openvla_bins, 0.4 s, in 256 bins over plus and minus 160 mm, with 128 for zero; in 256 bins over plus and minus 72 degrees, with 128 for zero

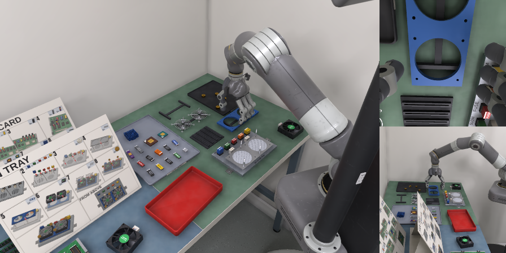R 197 -64 1368, 5 79 61, 71 40 -58, 98, tips 0 -62 176, 30 59 178, 0 59 178, -30 59 178. Base. Camera 885, -3 -78 -63

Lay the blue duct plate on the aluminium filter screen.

128 130 133 128 128 128 165 128 128 128 128 128 128 128 128 128 128 128 128 128 128 128
